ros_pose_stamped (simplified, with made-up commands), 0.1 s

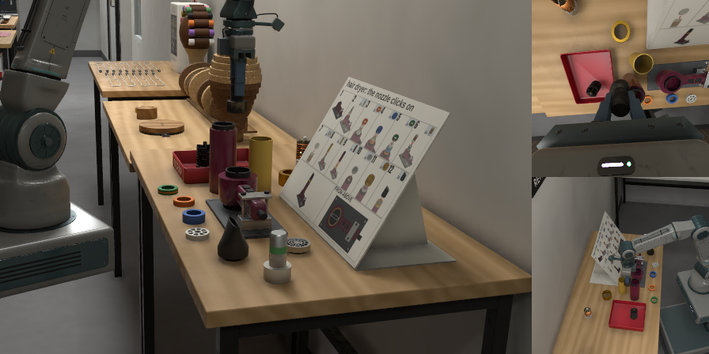R 542 5 225, -1 0 -100, -36 -93 1, 27. Base. Camera -388 -1275 471, 60 75 -27, 79 -62 3
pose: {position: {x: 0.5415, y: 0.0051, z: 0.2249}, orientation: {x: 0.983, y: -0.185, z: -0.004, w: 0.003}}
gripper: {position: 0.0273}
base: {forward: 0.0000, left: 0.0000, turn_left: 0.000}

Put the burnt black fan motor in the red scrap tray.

pose: {position: {x: 0.5692, y: 0.0480, z: 0.2048}, orientation: {x: 0.983, y: -0.185, z: -0.002, w: 0.001}}
gripper: {position: 0.0173}
